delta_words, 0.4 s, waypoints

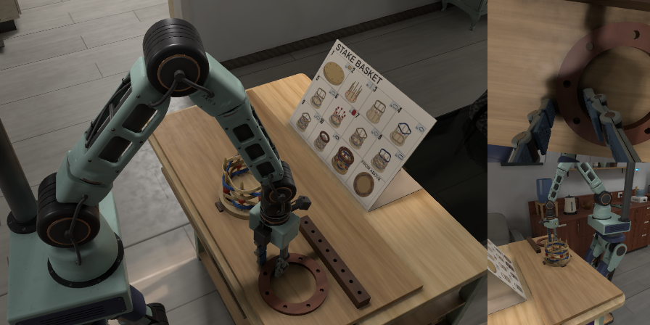R 67 1003 681, 0 100 1, 76 1 -65, 42. Base. Camera 1874, 0 70 71, 100 0 0

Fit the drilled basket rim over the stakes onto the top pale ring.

R right 0 close 42
